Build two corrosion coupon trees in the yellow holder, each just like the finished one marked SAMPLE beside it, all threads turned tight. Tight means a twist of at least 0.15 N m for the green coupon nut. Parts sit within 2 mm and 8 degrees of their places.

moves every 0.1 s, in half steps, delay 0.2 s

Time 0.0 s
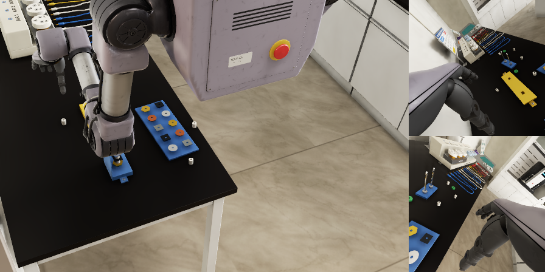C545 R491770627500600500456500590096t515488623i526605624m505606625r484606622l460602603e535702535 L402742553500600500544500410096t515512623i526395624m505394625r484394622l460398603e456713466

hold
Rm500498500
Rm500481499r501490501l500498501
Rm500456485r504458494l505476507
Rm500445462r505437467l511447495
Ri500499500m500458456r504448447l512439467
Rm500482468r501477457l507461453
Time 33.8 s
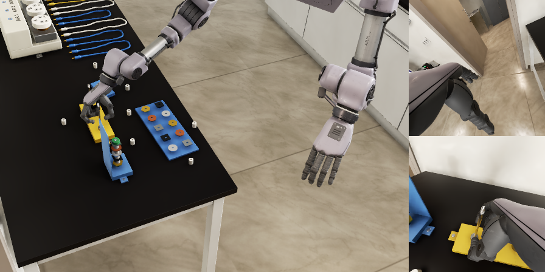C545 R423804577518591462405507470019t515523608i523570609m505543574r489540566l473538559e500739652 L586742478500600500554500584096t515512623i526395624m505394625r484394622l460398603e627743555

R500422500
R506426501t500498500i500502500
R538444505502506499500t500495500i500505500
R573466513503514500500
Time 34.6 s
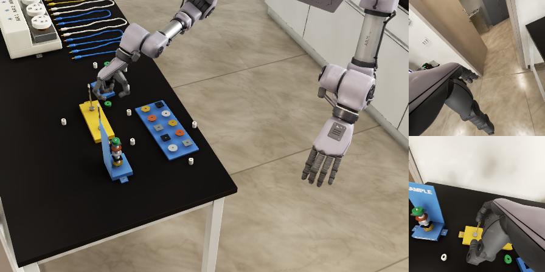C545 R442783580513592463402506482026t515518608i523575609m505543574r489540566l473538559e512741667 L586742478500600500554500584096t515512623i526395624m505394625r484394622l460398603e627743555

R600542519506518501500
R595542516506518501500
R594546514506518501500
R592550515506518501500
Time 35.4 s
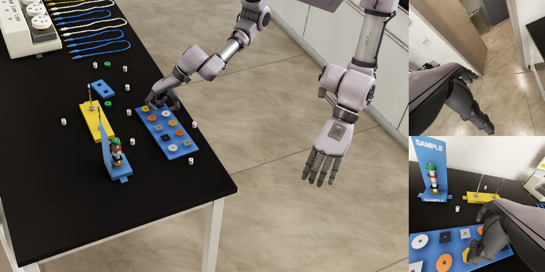C545 R482803588502595469401505511026t515518608i523575609m505543574r489540566l473538559e561744659 L587742478500600500554500584096t515512623i526395624m505394625r484394622l460398603e627743555

R515536503
R504522502500502500500
R498510501
hold
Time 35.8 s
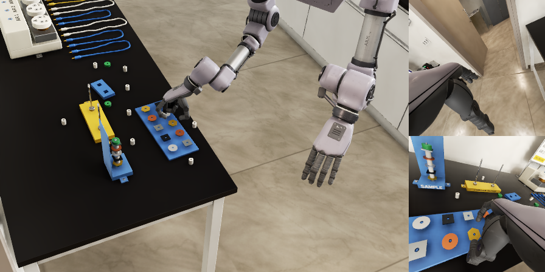C545 R487812589500596470401504516026t515518608i523575609m505543574r489540566l473538559e564743658 L586742478500600500554500584096t515512623i526395624m505394625r484394622l460398603e627743555

hold
hold
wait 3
R500510500
R500520500t500503500i500498500
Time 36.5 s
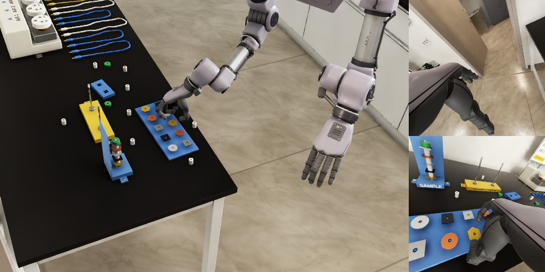C545 R486812589500596470401505516026t515518608i523575609m505543574r489540566l473538559e563743658 L586742478500600500554500584096t515512623i526395624m505394625r484394622l460398603e627743555

R500522500t500506500i499495500
R500516500i499492500
R498508501i499495500
Ri499495500
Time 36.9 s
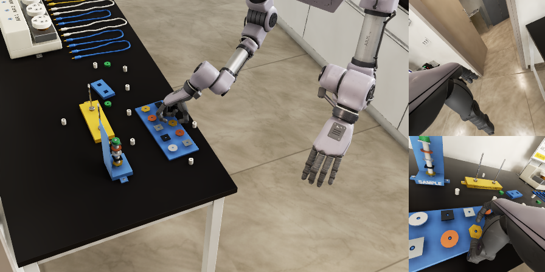C545 R486816589500596470401505516019t515523608i523570609m505543574r489540566l473538559e562744657 L586742478500600500554500584096t515512623i526395624m505394625r484394622l460398603e627743555

Rt500501500i500496500
Rt500502500
Rt500503500
Rt500504500i500501500
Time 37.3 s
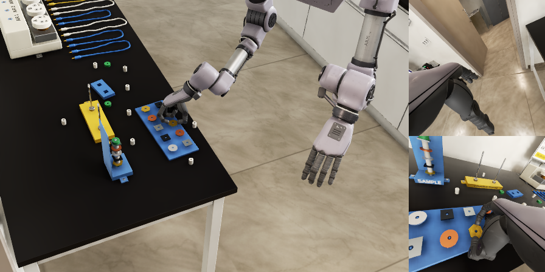C545 R486816589500595470401505516014t516525608i522565610m505543574r489540566l473538559e562744657 L586742478500600500554500584096t515512623i526395624m505394625r484394622l460398603e627743555

Rt500501500i500498499
Rt500503499i499495498m500500497r500500498l500500498
R500500500t500502499r500500497
R502490499t501504498i500494498m500500497l500500497
R497474500m500500497r500500497
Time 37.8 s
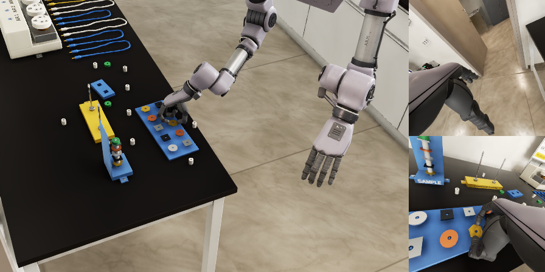C545 R486816589500596470401505516014t515525608i522565609m505544572r489540564l473538558e562744658 L586742478500600500554500584096t515512623i526395624m505394625r484394622l460398603e627743555

R475452495m500500497r500500497l500500498
R448434490500498500500t500504499m500500497l500500498
R426430485500496500500m500500497r500500497l500500498
R418440484
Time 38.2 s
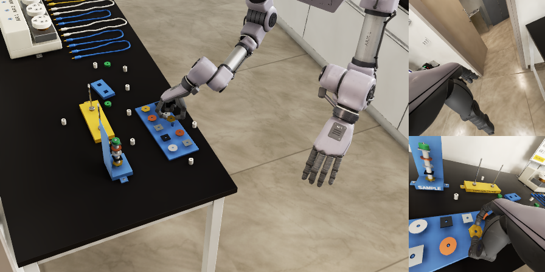C545 R481807588500595470401505516014t516525608i522565610m505544569r489540560l473538555e559744658 L587742478500600500554500584096t515512623i526395624m505394625r484394622l460398603e627743555

R412448484500496500500m500500497r500501498l500501498
R409454483
R408456485501498502500
R406458483501498502500
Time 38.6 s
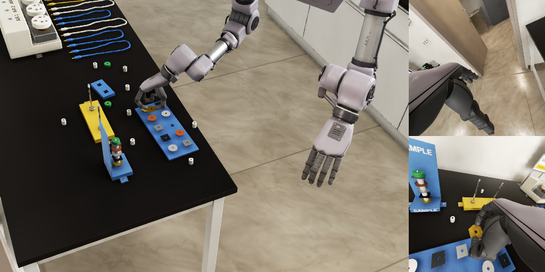C545 R462795584501595470401505513014t515525609i522564610m505544565r488541558l473538553e541747657 L586742478500600500554500584096t515512623i526395624m505394625r484394622l460398603e627743555

R408462482500498500500
R406464483500496500500m500501500r500501499l500501499
R404466483
R405472484501498502500
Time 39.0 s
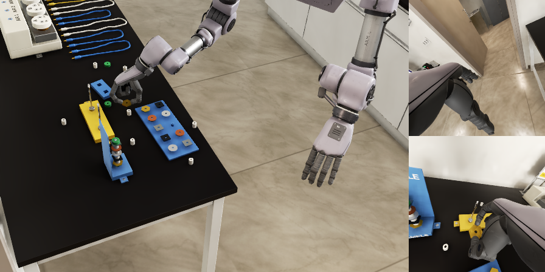C545 R442787580502595470401505511014t515525609i522564610m505544565r488541558l473539552e520746654 L586742478500600500554500584096t515512623i526395624m505394625r484394622l460398603e627743555

R422484486
R444496491500498500500
R472508494
R492514499
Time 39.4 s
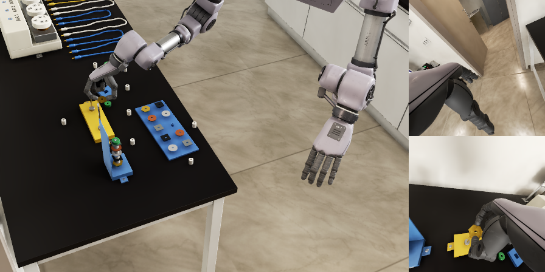C545 R424783577502595470401505509014t515525609i522564610m505545565r488542557l472539552e505742649 L586742478500600500554500584096t515512623i526395624m505394625r484394622l460398603e627743555

hold
hold
R500500500
hold
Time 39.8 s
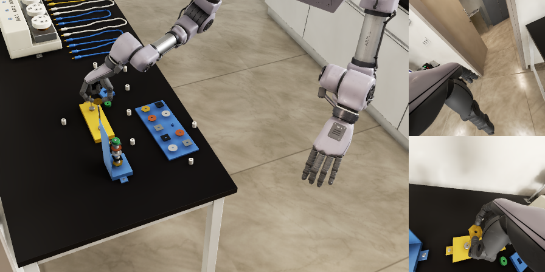C545 R423785577502595470401505509014t515525609i522564610m505545565r488542557l472539552e505741648 L586742478500600500554500584096t515512623i526395624m505394625r484394622l460398603e627743555

hold
R500502500
R498504501
R498506501
R500508500t501505498i499496499
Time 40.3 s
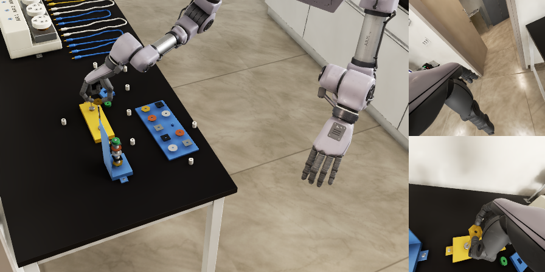C545 R423785577502595470401505509014t515525609i522564610m505545565r488542557l472539552e505742648 L586742478500600500554500584096t515512623i526395624m505394625r484394622l460398603e627743555

R500510500
R500512500
R500518500
R500526500
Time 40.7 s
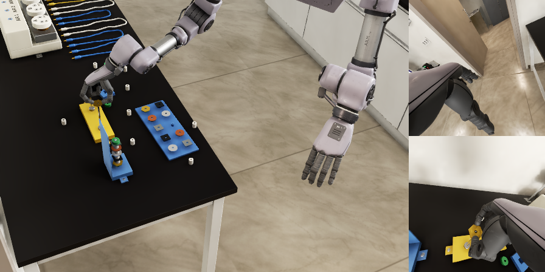C545 R423788577502596470401505509014t515526609i522565610m505545565r488542557l472539552e505742648 L586742478500600500554500584096t515512623i526395624m505394625r484394622l460398603e627743555

R500540500t501503498r500500501l500500501
R500552500m500500501
R502558499
R500558500r500500501l500500501
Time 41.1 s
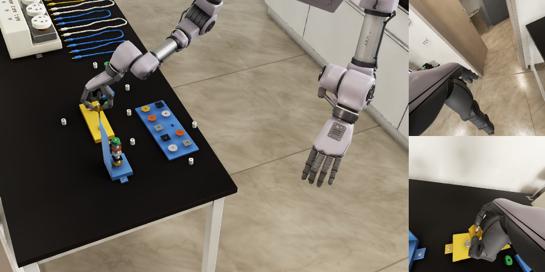C545 R423798577502596470401505509014t516526608i522565611m505545565r488542558l472539552e507742646 L586742478500600500554500584096t515512623i526395624m505394625r484394622l460398603e627743555

R500556500
R501554502
R500546500
R500532500t501502499i500497498
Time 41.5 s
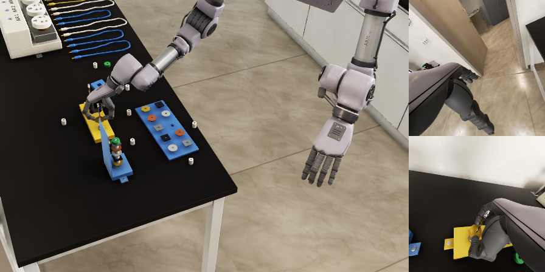C545 R423809577502596470401505509014t516526608i522565611m505545566r488542559l472539553e508743641 L586742478500600500554500584096t515512623i526395624m505394625r484394622l460398603e627743555

R500520500t500501500i500499500
R500510500t500499500i500501500
R500504500
Rt500498500i500502500
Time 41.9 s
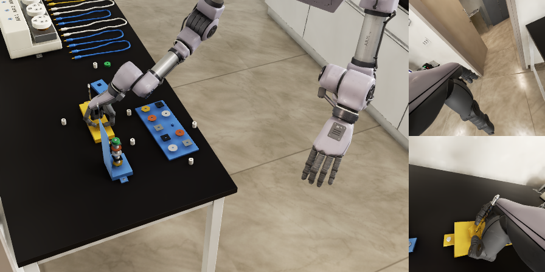C545 R423814577502595470401505509014t516526608i522565611m505545566r488542559l472539553e508743639 L586742478500600500554500584096t515512623i526395624m505394625r484394622l460398603e627743555

Rt500497500i500504500m500500502r500499501l500499501
Rt500494500i501506499m500499505r500499504l500499503
Rt500493501i501508499m500500506r500499505l500499504
Rt500496500m500499505r500499505l500499504
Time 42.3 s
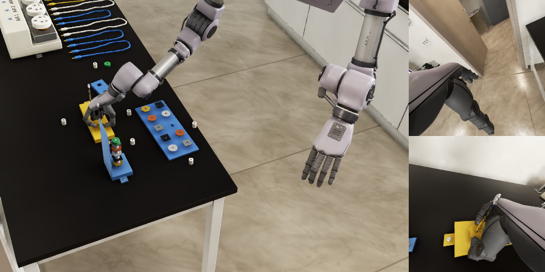C545 R423814577502595470401505509020t516522608i523569610m505544568r488541560l473539554e508743639 L586742478500600500554500584096t515512623i526395624m505394625r484394622l460398603e627743555

Rm500500504r500499504l500499503
R500496500
R500476500l500500501
R500452500
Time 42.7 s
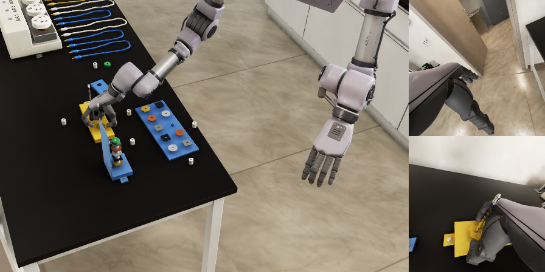C545 R423813577502595470401505509027t516518608i523575610m505544574r489540566l473537559e508743639 L586742478500600500554500584096t515512623i526395624m505394625r484394622l460398603e627743555

R498424501
R500404500
R500396500
R499404506499502498500t500503500i500498500
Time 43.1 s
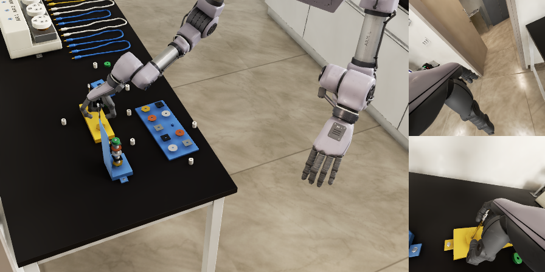C545 R423798577501595470400504509027t516518608i523575610m505544574r489540566l473538559e507743645 L586742478500600500554500584096t515512623i526395624m505394625r484394622l460398603e627743555

R491428536499508498500t500506500i500495500
R484460569499516498500
R482488592496520498500i500495500
R480504596496520498500i500496500
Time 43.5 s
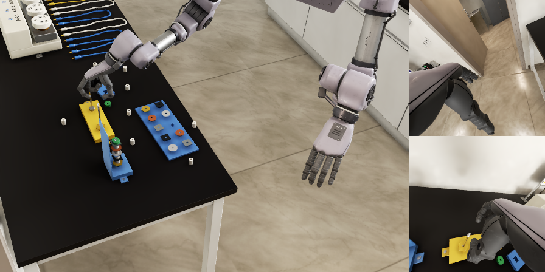C545 R421782585500595469401505516020t516522608i523571610m505544574r489540566l473538559e503740656 L586742478500600500554500584096t515512623i526395624m505394625r484394622l460398603e627743555

R480514596496520498500t500501500
R480518596496520498500t500501500
R481522598496520498500t500499500i500498499
R480524596496520501500t500502499i500496498m500500497r500500498l500500498
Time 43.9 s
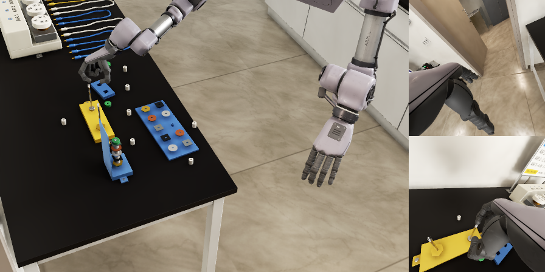C545 R417784606496594466405507530016t516525608i523567610m505544574r489540566l473538559e498731676 L586742478500600500554500584096t515512623i526395624m505394625r484394622l460398603e627743555

R480526596496520501500t500501500i500501500m500500501r500500501l500500501
R480528593497520500500i500502501m500500501r500500501l500500501
R480530593497520500500r500500501
R482530592496520501500
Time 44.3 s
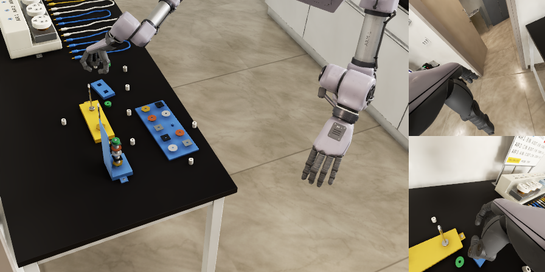C545 R412791629490593464411508546015t516526608i523567610m505544574r489540566l473538560e495721690 L586742478500600500554500584096t515512623i526395624m505394625r484394622l460398603e627743555

R482532595496522501500
R482534595496522501500
R482536589496520501500
R482542589498520501500
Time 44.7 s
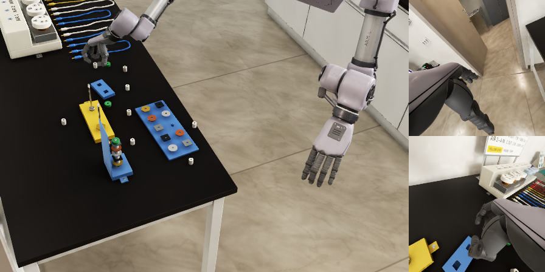C545 R408797647485592463419509557015t516526608i523567610m505544574r489540566l473538560e494715696 L586742478500600500554500584096t515512623i526395624m505394625r484394622l460398603e627743555

R484544585498520501500
R485548579496520501500
R488546561497518503500
R493542536498512501500
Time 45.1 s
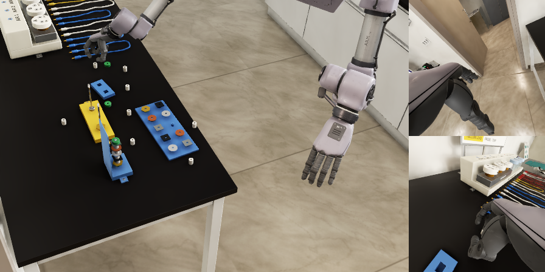C545 R404807666479590463428511569015t516526608i523567610m505544574r489540566l473538560e496718694 L586742478500600500554500584096t515512623i526395624m505394625r484394622l460398603e627743555

R497534515500506500500
R499524506
R500510500
hold
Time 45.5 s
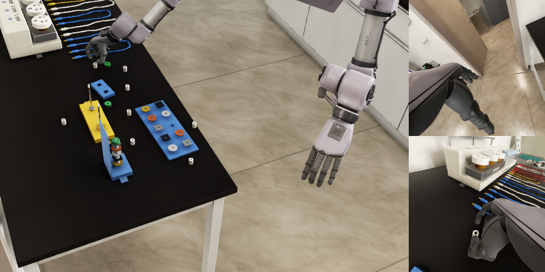C545 R403815671476590464432511572015t516526608i523567610m505544574r489540566l473538560e498723688 L586742478500600500554500584096t515512623i526395624m505394625r484394622l460398603e627743555

R500500500
hold
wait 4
R500512500
R499524498t500502500i500498500
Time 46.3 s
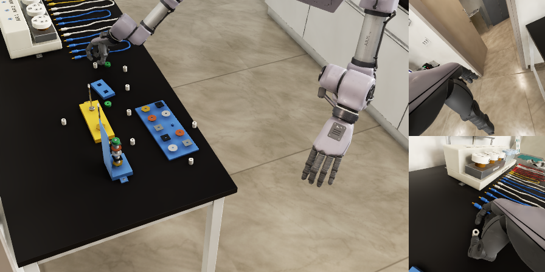C545 R403815671476590464432511573015t516526608i523567610m505544574r489540566l473538560e498724688 L586742478500600500554500584096t515512623i526395624m505394625r484394622l460398603e627743555

R500528497t500506500i500495500
R502522499t499509500i499491500
Rt500509500i500495500
R500504500i500495500
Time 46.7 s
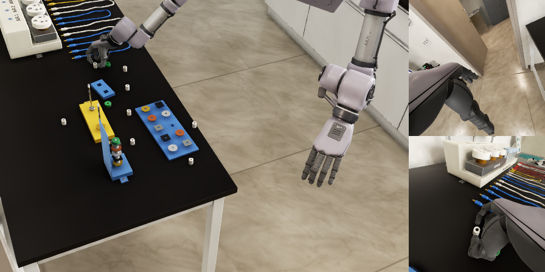C545 R403819671476590464432511572010t516529608i522564610m505544574r489540566l473538560e498728682 L586742478500600500554500584096t515512623i526395624m505394625r484394622l460398603e627743555

Rt500494500i500499499
R500500500t500496499i499496498m500500498r500500499l500500499
Rt501498498i500496497m500500497r500500497l500500497
Rt501503498i500495498m500500497
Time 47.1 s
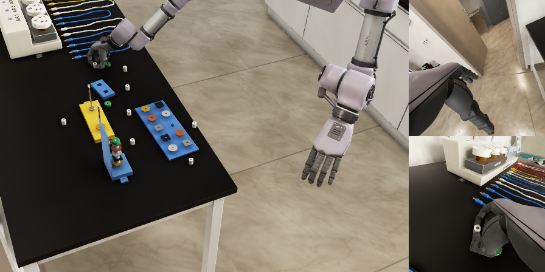C545 R403820671476590464432511572006t515530608i522559609m505544574r489540566l473538560e498728682 L586742478500600500554500584096t515512623i526395624m505394625r484394622l460398603e627743555

Ri500496499m500500497r500500497
Rt500503500m500500497r500500497l500500498
R500498500t500504500m500500497l500500498
R500488500i500496499m500500497r500500497l500500498
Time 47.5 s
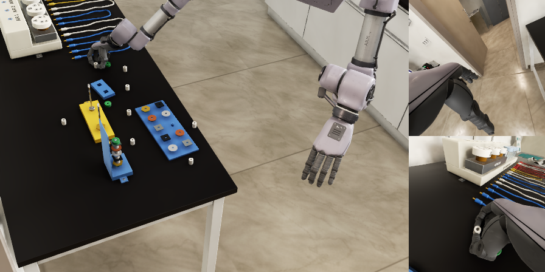C545 R403820671476590464432511573004t516531607i522556608m505544570r489540563l473538557e498728682 L586742478500600500554500584096t515512623i526395624m505394625r484394622l460398603e627743555

R500476497m500500497r500501497l500500498
R504456473t501504499i500495498m500500497l500501498
R512440444
R517442422500500500500m500501498r500501499l500501499
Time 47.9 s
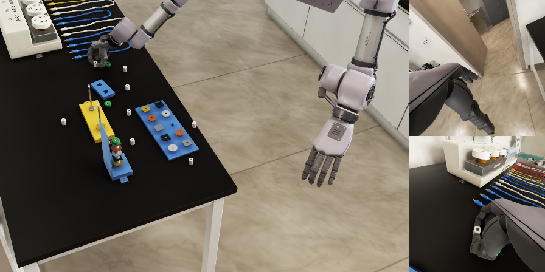C545 R403816670476590464432511573003t515532608i522556609m505544567r488541559l473538554e498725687 L586742478500600500554500584096t515512623i526395624m505394625r484394622l460398603e627743555

R519452415
R519456410500500500500
R518460411
R518462405
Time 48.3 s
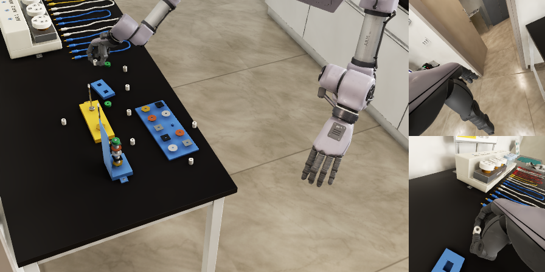C545 R407804654476590464432510573004t515532608i522556609m505545564r488542558l473539553e498722691 L586742478500600500554500584096t515512623i526395624m505394625r484394622l460398603e627743555

R520466407
R520466407
R518468408
R520470407501500502500
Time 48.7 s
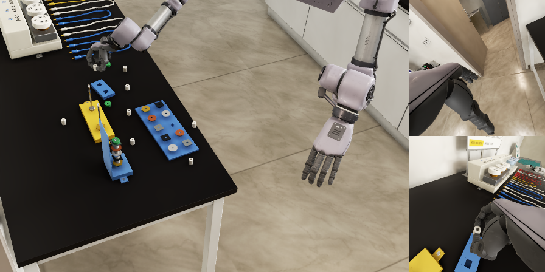C545 R411796633475590465432510573004t515532608i522556609m505545564r488542558l473539553e500728683 L586742478500600500554500584096t515512623i526395624m505394625r484394622l460398603e627743555

R520470404
R520472404
R520474407
R520474407
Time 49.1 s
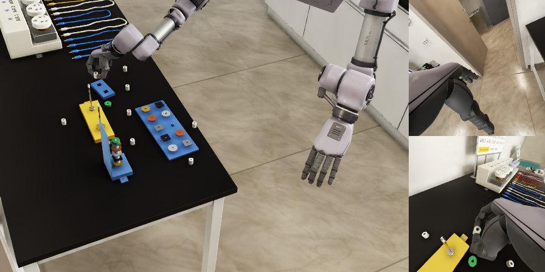C545 R416789613475590465432509573004t515532608i522556609m505545564r488542558l473539553e504738667 L587742478500600500554500584096t515512623i526395624m505394625r484394622l460398603e627743555

R520476407
R520478407
R519482410
R517490422
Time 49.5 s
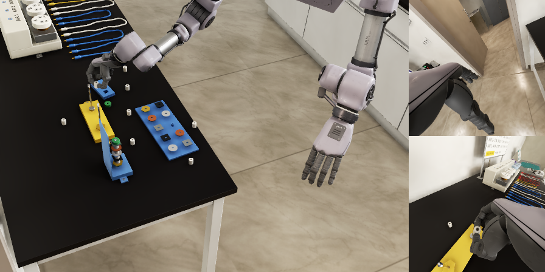C545 R420784592475590465432509573004t515532608i522556609m505545564r488542558l473539553e508743646 L586742478500600500554500584096t515512623i526395624m505394625r484394622l460398603e627743555

R512500444
R507508471
R501514492
R498512501
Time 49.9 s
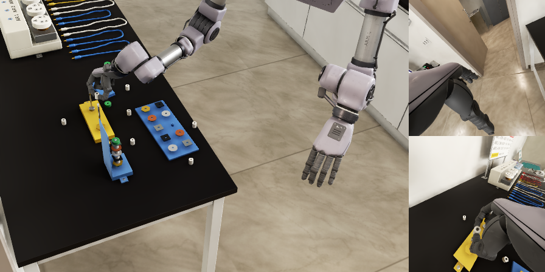C545 R423782577475590465432509573004t515532608i522556609m505545564r488542558l473539553e511743633 L586742478500600500554500584096t515512623i526395624m505394625r484394622l460398603e627743555

hold
R501500502
hold
R500500500501500502500
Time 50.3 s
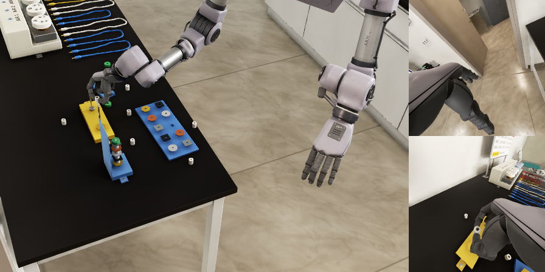C545 R423784577475590465432509573004t515532608i522556609m505545564r488542558l473539553e511743633 L586742478500600500554500584096t515512623i526395624m505394625r484394622l460398603e627743555

R500502500
R500504500501500502500
R498508501501500502500
R500508500
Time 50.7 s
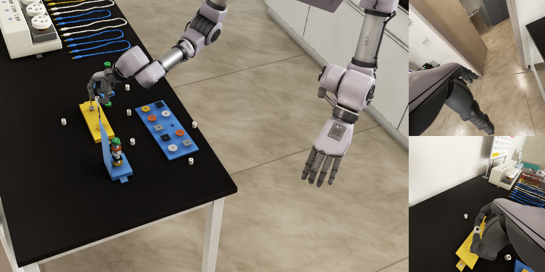C545 R423784577474590466432508573004t515532608i522556609m505545564r488542558l473539553e511743633 L586742478500600500554500584096t515512623i526395624m505394625r484394622l460398603e627743555

R500510500
R500512500
R500518500
R500526500
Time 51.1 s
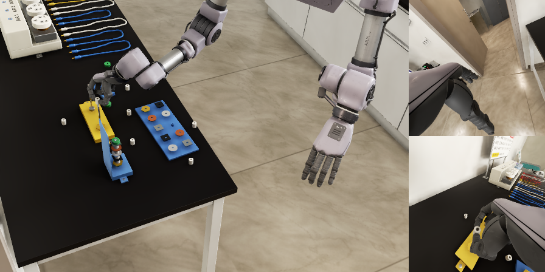C545 R423786577474590466432508573004t515532608i522556609m505545564r488542558l473539553e511743633 L586742478500600500554500584096t515512623i526395624m505394625r484394622l460398603e627743555

R500540500
R500550500
R502554499
R502554499
